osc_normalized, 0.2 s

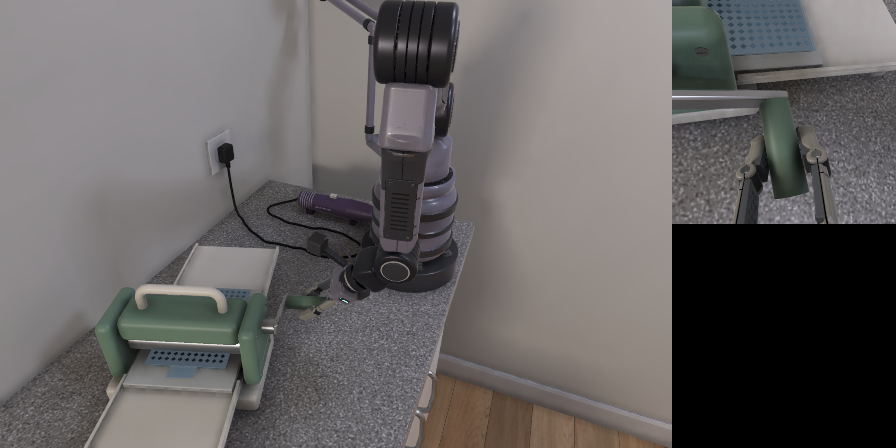R 271 140 90, 50 -50 -71, -41 -86 32, 22. Camera 446 690 617, -32 -78 -54, -93 37 0

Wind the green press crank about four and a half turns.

[0.028, 0.052, -0.161, 0.000, 0.000, 0.000, 0.61]
